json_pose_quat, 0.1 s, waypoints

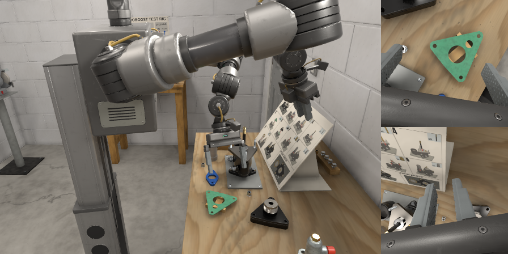R 590 -120 313, 41 11 -91, 26 -97 0, 23. L 354 -93 128, 5 -46 -88, -99 -12 1, 110. Base. Camera 155 -852 630, 9 91 -41, 99 -12 -3
{"right": {"position": [0.590, -0.120, 0.313], "rotation": [0.030, -0.968, -0.127, -0.214], "gripper": 0.023}, "left": {"position": [0.354, -0.093, 0.128], "rotation": [0.163, 0.728, -0.642, 0.177], "gripper": 0.110}, "base": [0.000, 0.000, 0.000]}

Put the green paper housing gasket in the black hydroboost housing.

{"right": {"position": [0.590, -0.120, 0.314], "rotation": [0.031, -0.968, -0.131, -0.213]}, "left": {"position": [0.332, -0.113, 0.058], "rotation": [0.188, 0.659, -0.707, 0.176]}}
